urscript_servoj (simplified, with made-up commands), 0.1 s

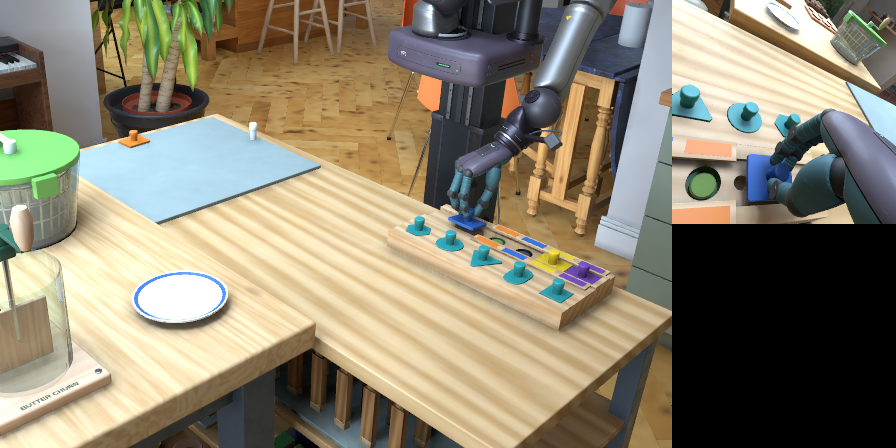R joints -104 78 -53 98 15 27 94, 386 364 72, 16 0 -99, 89 -44 14, 12, tips 15 33 124, 24 59 125, 7 61 125, -10 43 56, -22 42 51. Torso joints 845. Base. Camera 1577 1157 751, -64 -62 -46, -71 70 4
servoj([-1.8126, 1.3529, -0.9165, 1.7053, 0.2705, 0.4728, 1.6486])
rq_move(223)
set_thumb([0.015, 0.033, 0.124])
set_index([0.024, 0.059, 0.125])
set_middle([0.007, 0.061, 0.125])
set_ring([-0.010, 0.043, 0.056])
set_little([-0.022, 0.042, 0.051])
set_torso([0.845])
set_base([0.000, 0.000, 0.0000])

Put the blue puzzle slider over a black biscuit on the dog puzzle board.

servoj([-1.8228, 1.3669, -0.9148, 1.7096, 0.2769, 0.4617, 1.6627])
rq_move(255)
set_thumb([0.017, 0.044, 0.121])
set_index([0.023, 0.053, 0.123])
set_middle([0.006, 0.056, 0.123])
set_ring([-0.010, 0.042, 0.057])
set_little([-0.021, 0.042, 0.051])
